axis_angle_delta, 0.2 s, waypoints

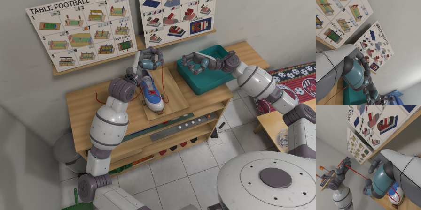R 775 -124 1084, -36 93 2, 93 36 4, 10, tips 24 36 133, 26 79 135, 8 55 93. L 790 6 1201, 1 -100 -7, -100 -1 0, 0, tips 25 -50 133, 29 -65 135, 9 -56 79. Base. Camera 176 271 1826, 51 -20 -84, -37 -93 0

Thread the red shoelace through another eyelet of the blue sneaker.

right position: 1.7 3.2 2.4; rotation: 0.98 0.18 -0.11 17.1; gripper: 1.1; thumb: 0.0 -0.2 -0.1; index: 0.0 -0.2 -0.1; middle: 0.0 0.0 -0.1
left position: -0.1 -0.1 0.0; rotation: 0.87 0.40 -0.30 0.3; gripper: 0.0; thumb: 0.1 -0.8 -0.4; index: 0.1 0.8 -0.4; middle: 0.0 0.1 0.1
base: 0.0 0.0 0.0
